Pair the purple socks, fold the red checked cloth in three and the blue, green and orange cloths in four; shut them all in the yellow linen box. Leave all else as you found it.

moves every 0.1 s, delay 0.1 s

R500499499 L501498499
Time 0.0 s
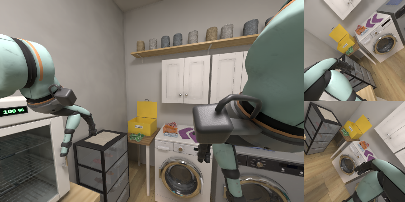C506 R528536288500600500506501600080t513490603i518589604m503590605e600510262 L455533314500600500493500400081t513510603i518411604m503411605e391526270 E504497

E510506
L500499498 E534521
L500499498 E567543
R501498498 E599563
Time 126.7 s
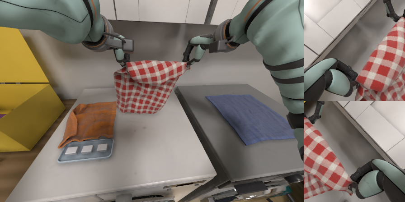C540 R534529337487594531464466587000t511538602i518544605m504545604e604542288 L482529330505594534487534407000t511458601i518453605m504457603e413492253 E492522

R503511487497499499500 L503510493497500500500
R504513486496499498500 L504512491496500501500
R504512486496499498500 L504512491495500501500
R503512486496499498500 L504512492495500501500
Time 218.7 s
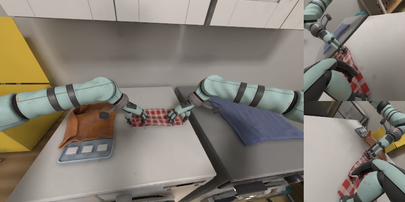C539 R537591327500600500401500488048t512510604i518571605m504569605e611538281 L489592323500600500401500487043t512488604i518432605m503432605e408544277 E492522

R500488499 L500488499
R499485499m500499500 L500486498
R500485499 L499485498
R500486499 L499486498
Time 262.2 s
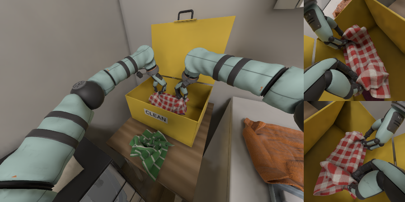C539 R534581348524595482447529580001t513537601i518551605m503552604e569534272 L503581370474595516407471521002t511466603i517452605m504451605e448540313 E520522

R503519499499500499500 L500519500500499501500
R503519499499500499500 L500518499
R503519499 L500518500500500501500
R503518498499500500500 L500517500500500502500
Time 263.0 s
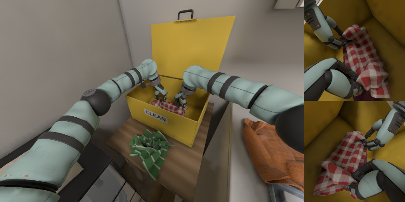C539 R534595349524595479446531579001t513537601i518551605m503552604e568542274 L503595370471595515407469522002t511466603i517452605m504451605e451548313 E520522

hold
R503499498
hold
hold
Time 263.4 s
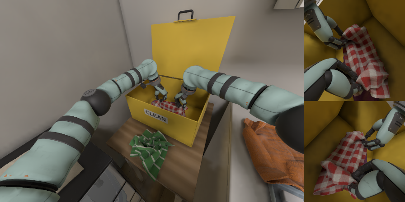C539 R534595349524595479446531579001t513537601i518551605m503552604e568542274 L503595371471595515407469522002t511466603i517452605m504451605e451548314 E520522

Le505495499
Le505489498
Le507487498
Le508488498
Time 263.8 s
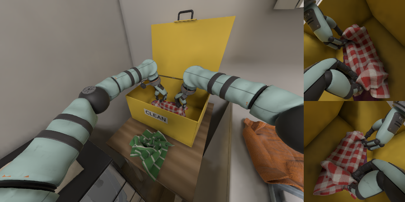C538 R534595349524595479446531579001t513537601i518551605m503552604e568542274 L503595371471595515407469521002t511466603i517452605m504451605e451545314 E520522

Le508490498
hold
Le506498498
hold
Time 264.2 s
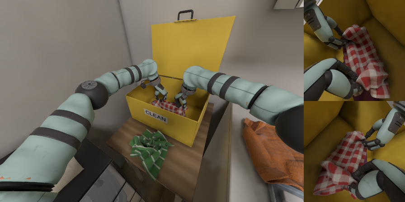C539 R534595349524595479446531579001t513537601i518551605m503552604e568542274 L503595371472595515407469521002t511466603i517452605m504451605e452540313 E520522

hold
hold
R501499495 L497499495
R500499493499501499500 L496499493
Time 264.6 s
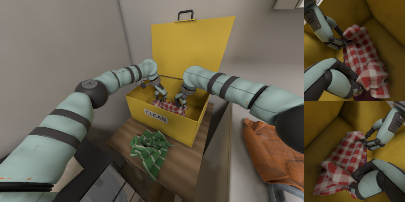C539 R534595349524595479446531579001t513537601i518551605m503552604e568542274 L503595370472595515407469521002t511466603i517452605m504451605e452539313 E520522

R499499492 L496498492e494504501
R499499491499500500500 L496498492e493506501
R500500491 L496499492e495505502
R500501492 L497500492499499501500e497505501
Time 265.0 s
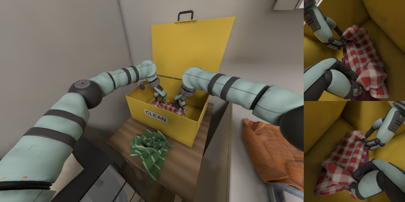C538 R533595346524595478447532578001t513537602i518551605m503552604e570542273 L502595368471595515407469521002t511466603i517452605m504451605e447538313 E520522

R501502495499501500500 L498502496e502507501
R503504498 L499504499500500501500e506510501
R503505500499500500500 L500504500
R503505500 L500505500500500501500
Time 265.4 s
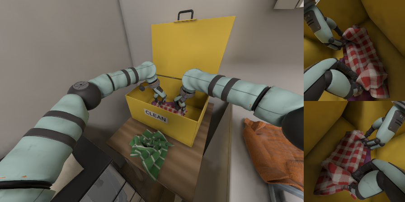C538 R533597346523594477447532578001t513537602i518551605m503552604e571542273 L502597367470595514408468522002t511466603i517452605m504451605e446540313 E520522

R503506499499500500500 L500505500
R504506499 L501505501
R504505500 L501505502
R505505501 L501505502
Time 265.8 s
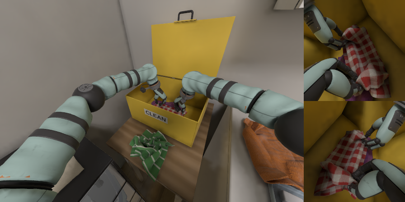C538 R533600346523594476447533578001t513537602i518551605m503552604e569545274 L502600368470594513408468522002t511466603i517452605m504451605e448542314 E520522

R505505501 L501505502500500500500
R505506501 L502505502
R505506501 L502505502
R505505501 L501505502
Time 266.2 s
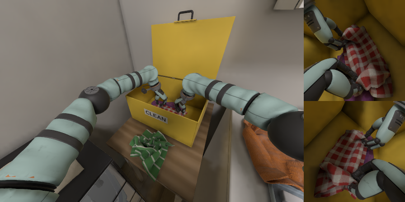C538 R534603348523594476447533578001t513537602i518551605m503552604e567547274 L503603369470595513408468522002t511466603i517452605m504451605e451545314 E520522

R504505501 L501504502
R504504501 L501504502
R505504501 L501504502
R505504500 L502503502
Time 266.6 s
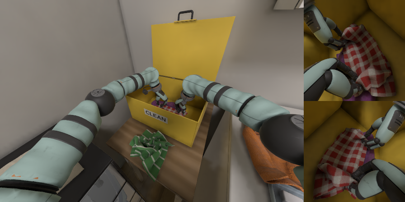C538 R535606350523594476447533578001t513537602i518551605m503552604e565549275 L504606371470595513408468522002t511466603i517452605m504451605e455548313 E520522

R504502499 L501501501
hold
hold
hold
hold
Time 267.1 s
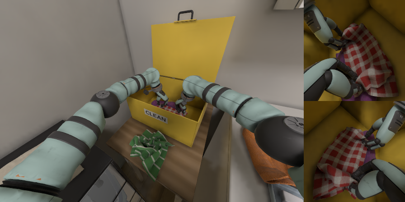C538 R536607351523594476447533578001t513537602i518551605m503552604e563550275 L505607372470595513408468522002t511466603i517452605m504451605e458549313 E520522

hold
L498498497500499501500
hold
Lt503488496i500510497m500506498
R503499496 L498498498t503489496i500508497
R503498495t501506497i499492497m501495499 L497498498t503491497i500507497m500505498
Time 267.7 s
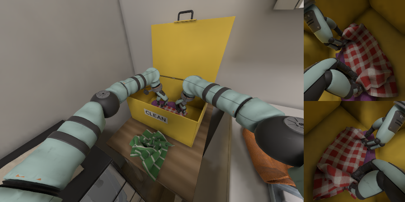C538 R536607351523594476447533578001t513537602i518551605m503552604e563550275 L505607372470594513408468522002t511466603i517452605m504451605e458549313 E520522

R503498495t501504499i499493498m500496500 L496498498t502496499i500504499m500503499
R504498495t501502499i499494498m500497499 Lt502506501i500496500m500498500
Rt501497501i500497499m500497499 L496497498t501506501i500497500m500499500
R504498495t500488502i500504500m500503500 L496497498t501510501i500494500m499497499
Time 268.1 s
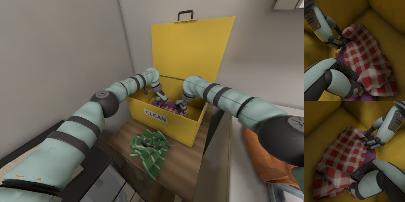C538 R536606350523594476447533578003t513536602i518551605m503553605e565550275 L504607372470594513408468522005t512467604i518451605m504448606e458549313 E520522

R502498495t500489502i500505501m500503501 Lt500506500m500498499
R502498495t500487502i500508501m500506501 L499498497t500506500i500494500m500495500
Rt500493501i500504501m500503501 L498497497t500502500i500497500m500498500
R501497496t500493500i500505500m500505500 L498497497t500505500i500496500m500495500
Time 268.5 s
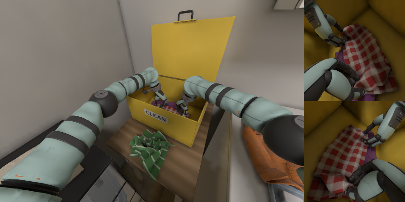C538 R537606349523594476447533578017t513525604i518555605m503555605e567550274 L503606373469594513408467521018t513476604i518445605m504446605e457549313 E520522

R501497496t500497500m500503500 L498497497t500503500i500498500m500497500
Rt500496500i500504500m500504500 L498498498t500506500i500495500m500494500
R502498496i500503500m500503500 L498498498t500503500i500498500m500497500
Rt500495500i500505500m500505500 L498497497t500505500i500495500m500495500
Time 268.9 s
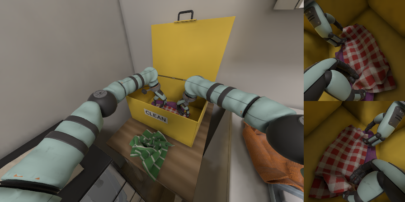C538 R537606349523594476447533578028t513519604i518560605m503560605e568549274 L502606373469594513408467521026t512480604i518441605m504441605e456549313 E520522

R501497496t500493500i500507500m500507500 L498497497t500506500i500495500m500495500
R501497496
hold
L499498497
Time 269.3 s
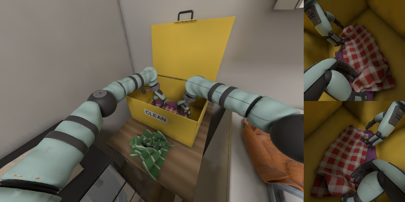C538 R538606348523594476447533578041t512513605i518566605m503567606e569549274 L501606373469594513408467522038t512486604i518435605m504435605e456549313 E520522

hold
R500493498 L499493497
R500485498 L499484497
R500479497 L500479496
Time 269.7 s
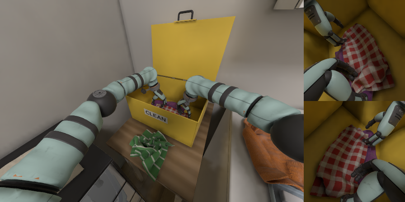C538 R538605348523594476447533578044t512511604i518567605m503568606e569548274 L501605373469594513408467521040t512487604i518435605m504434605e455548313 E520522

R500478497e496489500 L500478496e504498499
R501479498 L500478496e505500499
R501478498 L499479497e507496499
R500479498 L500479497
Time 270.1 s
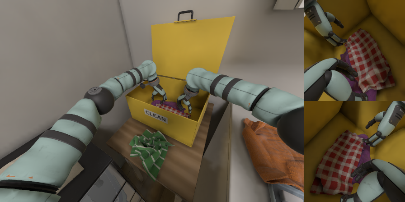C538 R538596348523594476447533578044t512511604i518567605m503568606e570543274 L501596373470594513408467521040t512487604i518435605m504434605e454545313 E520522

R500479498 L500479497
R500484497 L500484497
L500492497
R500497498 L500497497
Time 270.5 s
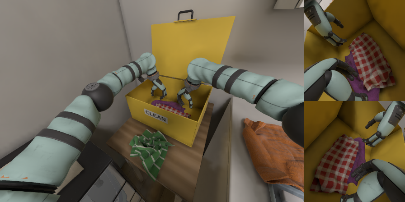C538 R538589348523594476447533578044t512511604i518567605m503568606e569539273 L501588373469594513408467521040t512487604i518435605m504434605e455542313 E520522

hold
hold
hold
R501498497
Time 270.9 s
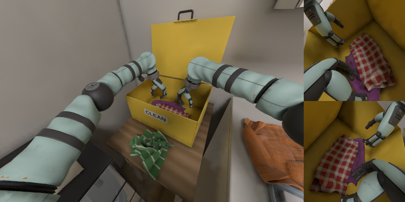C539 R538588348523594476447533578044t512511604i518567605m503568606e569539273 L501588373469594513408467521040t512487604i518435605m504434605e456541313 E520522

R502498496 L500498495
L500498495
hold
hold
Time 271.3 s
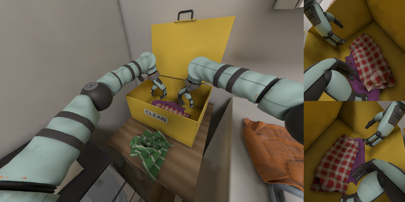C539 R538588348523594476447533578044t512511604i518567605m503568606e570539273 L501588372469594513408467522040t512487604i518435605m504434605e455541313 E520522

R499485494500499501500 L499485491499500499500
R497472490501498503500 L498472486499499498500
R496467487501498503500 L496467484498498498500
R496467487501499503500 L496468483498498498500
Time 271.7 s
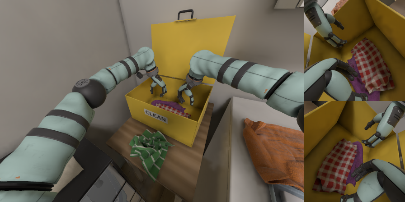C539 R537581345521595477444531577044t512511604i518567605m503568606e572536272 L501581369471595511407469521040t512487604i518435605m504434605e450538313 E520522

R497469489501499503500 L497469485498499498500
R497469489501498503500 L498469486497499498500
R498468489500498503500e502484494 L498468485497498498500
R498469487501498503500 L497470485498498498500
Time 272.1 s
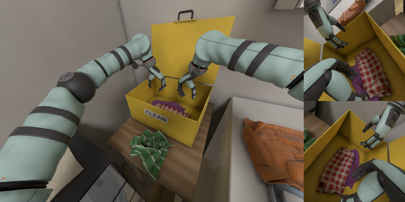C539 R535567341518596479441527576044t512511604i518567605m503568606e576529269 L500567363474596507406473520040t512487604i518435605m504434605e445532312 E520522

R504476481502498503500 L498476482498498497500
R512483475502498503500 L498483480499498496500
R516486473503498503500 L499486479499498496500
R516487472503498504500 L499486479499498496500
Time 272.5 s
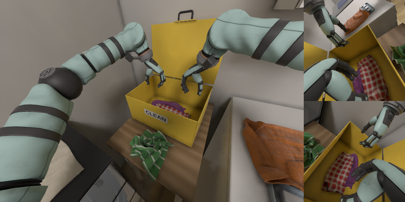C538 R538558333515598483438522575044t512511604i518567605m503568606e585523264 L499558356478598505404478517040t512487604i518435605m504434605e437527310 E520522

R516487472503498504500 L499486480499498495500
R516487472503497503500 L498486480499498495500
R515486472502497503500 L498487479499498495500
R515487472502498503500 L498487480499498495500
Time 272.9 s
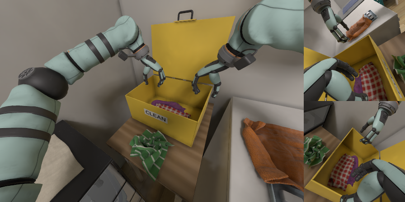C538 R544553322510599489434515574044t512511604i518567605m503568606e599521255 L498552347485599504402485514040t512487604i518435605m504434605e428525308 E520522

R516487472503498503500 L498486480498498496500
R517488473503497503500 L498487479498497496500
R520492473502496503500 L497492475499497496500
R522496473502494503500 L496496471500497496500
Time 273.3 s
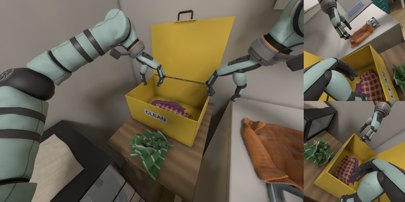C538 R551548310506600495431508572044t512511604i518567605m503568606e610520244 L498548338492600501401492511040t512487604i518435605m504434605e421524306 E520522

R524499473502493503500 L495498470500496496500
R525499473501493503500 L494499470499496496500
R525499473501493503500 L494499469499497496500
R523499475502494503500 L495499471499497496500
